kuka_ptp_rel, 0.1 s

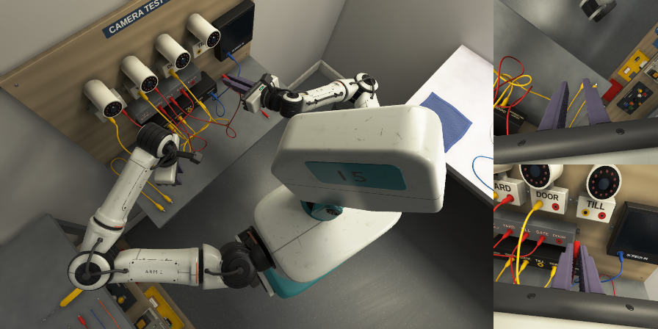R joints 76 34 -70 125 23 -78 -113, 566 -31 279, 88 31 -36, 33 -94 0, 10. L joints 107 62 -79 119 -70 109 -60, 358 267 243, 0 1 -100, -85 53 0, 26. Torso joints 344. Base. Camera 53 242 1038, 27 -21 -94, -51 -86 4

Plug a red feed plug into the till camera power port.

R: PTP_REL {A1 0.47, A2 -0.26, A3 0.18, A4 -3.62, A5 0.40, A6 1.76, A7 -0.99}
R: GRIP(0.0)
